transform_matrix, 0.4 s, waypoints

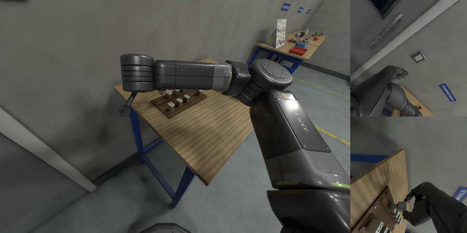R 605 -165 87, 27 -73 -62, 94 35 0, 8, tips 13 29 124, 22 61 126, 6 44 68, -10 40 61, -21 39 55. L 416 149 349, 64 -76 -5, -73 -63 25, 96, tips 15 12 123, 21 -106 124, 4 -106 125, -13 -107 122, -28 -104 102. Base. Camera 205 -34 348, 62 -34 -71, -38 -92 10
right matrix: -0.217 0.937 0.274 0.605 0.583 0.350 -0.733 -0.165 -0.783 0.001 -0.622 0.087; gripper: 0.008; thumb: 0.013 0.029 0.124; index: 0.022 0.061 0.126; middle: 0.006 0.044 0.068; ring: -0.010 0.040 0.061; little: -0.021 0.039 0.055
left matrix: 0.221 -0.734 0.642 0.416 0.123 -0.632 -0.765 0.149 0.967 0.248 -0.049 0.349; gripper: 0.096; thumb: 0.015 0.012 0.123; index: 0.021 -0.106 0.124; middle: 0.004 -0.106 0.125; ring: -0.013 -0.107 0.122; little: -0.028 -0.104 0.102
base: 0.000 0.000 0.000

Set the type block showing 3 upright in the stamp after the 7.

right matrix: -0.218 0.937 0.273 0.599 0.583 0.349 -0.733 -0.245 -0.783 0.000 -0.623 0.130; gripper: 0.000; thumb: 0.019 0.049 0.118; index: 0.019 0.038 0.117; middle: 0.006 0.044 0.065; ring: -0.010 0.041 0.057; little: -0.021 0.040 0.052
left matrix: 0.222 -0.734 0.642 0.416 0.124 -0.632 -0.765 0.149 0.967 0.249 -0.050 0.349
